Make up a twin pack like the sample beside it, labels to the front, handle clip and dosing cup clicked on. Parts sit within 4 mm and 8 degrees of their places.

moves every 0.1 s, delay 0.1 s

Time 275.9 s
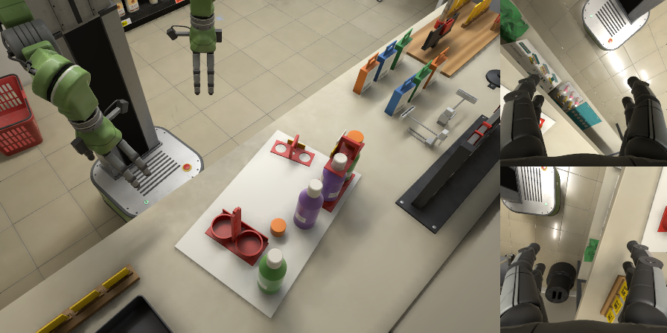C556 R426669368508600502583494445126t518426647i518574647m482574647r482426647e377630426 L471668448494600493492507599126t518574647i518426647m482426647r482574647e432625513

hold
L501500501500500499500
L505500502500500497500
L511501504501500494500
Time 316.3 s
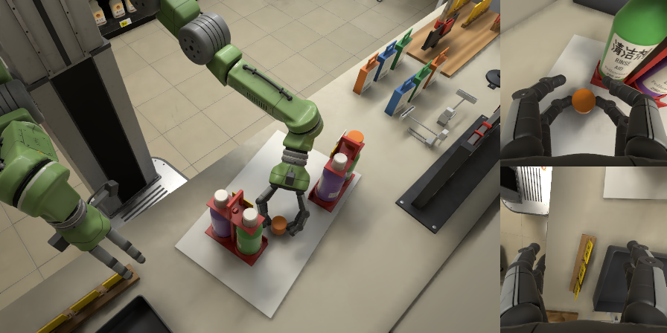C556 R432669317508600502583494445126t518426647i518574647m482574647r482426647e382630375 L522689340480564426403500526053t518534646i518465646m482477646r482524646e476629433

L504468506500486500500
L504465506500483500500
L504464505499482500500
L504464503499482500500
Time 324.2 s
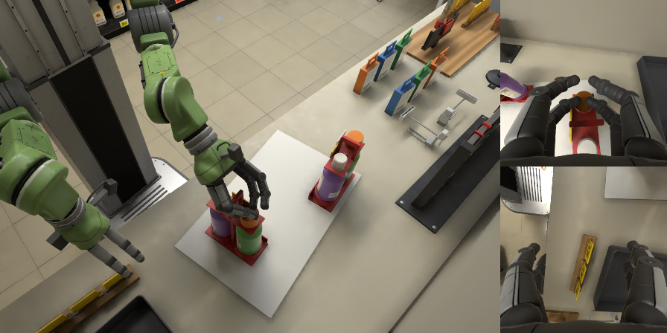C556 R431668318508600502583494445126t518426647i518574647m482574647r482426647e383630375 L504650329558564449435499424012t518514647i518486647m482489645r482511645e446624433

L500491501
Lm500499499r500498499
Lm500504498r500494498
Lm500505498r500493498
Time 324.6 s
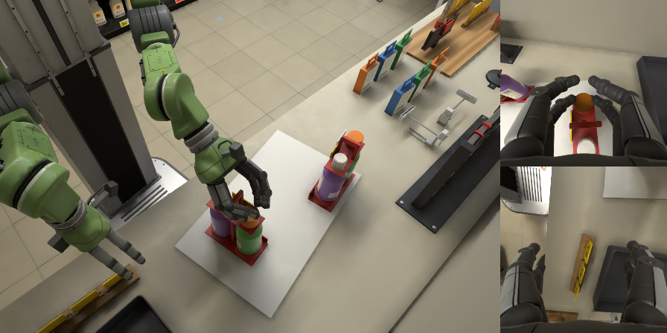C556 R432669317508600502583494445126t518426647i518574647m482574647r482426647e382630375 L505648329558565450435500424012t518514647i518486647m482480649r482521649e446623433

L499498502t500503500i500497500m500501499r500498499
L496491502t500508500i500491500m500494499r500506499
L491481504t500513500i500486500m500487499r500513499
L484471512t500517500i500483500m500483500r500517500
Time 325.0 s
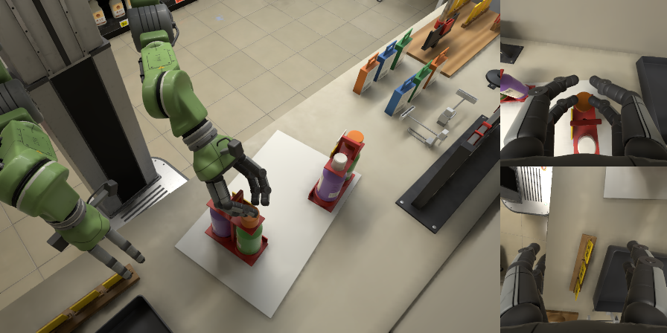C556 R432668317508600502583494445126t518426647i518574647m482574647r482426647e382630375 L504646330558565450435500424018t518517647i518483647m482483647r482517647e446623433

L478466520t500518500i500481500m500481500r500519500
L474466524t500518500i500481500m500481500r500519500
Re501499499 L473470525t500515500i500484500m500484500r500516500e491502513
Re501498499 L479479522e494507509
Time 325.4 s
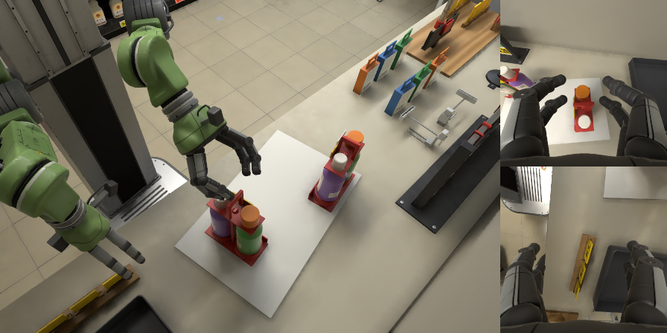C556 R431668317508600502583494445126t518426647i518574647m482574647r482426647e382630375 L495633336558564450435500424060t518539647i518463647m482463647r482537647e443620438

L486487515
L493493507
L498498503r500501500
hold
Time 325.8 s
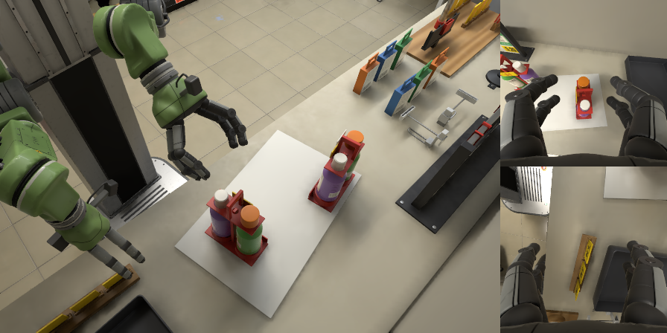C556 R432668318508600502583494445126t518426647i518574647m482574647r482426647e382629375 L489626343558564450435500424079t518548647i518453647m482453647r482547647e440622442

hold
hold
hold
hold
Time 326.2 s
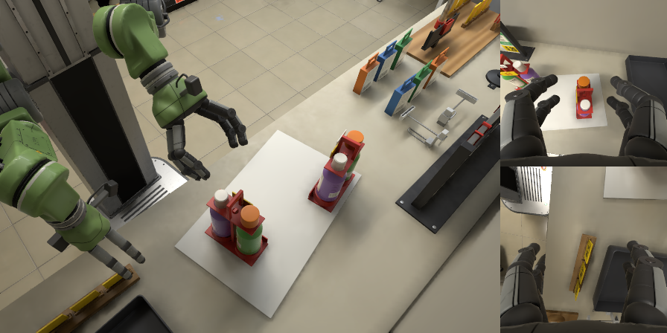C556 R432668317508600502583494445126t518426647i518574647m482574647r482426647e382629375 L489626343558565450435500424079t518548647i518453647m482453647r482547647e440622442

hold
hold
hold
hold
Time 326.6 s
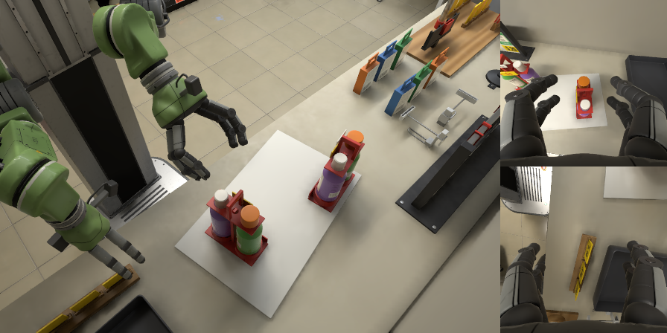C556 R432668317508600502583494445126t518426647i518574647m482574647r482426647e382629375 L489626343558565450435500424079t518548647i518453647m482453647r482547647e440622442

done
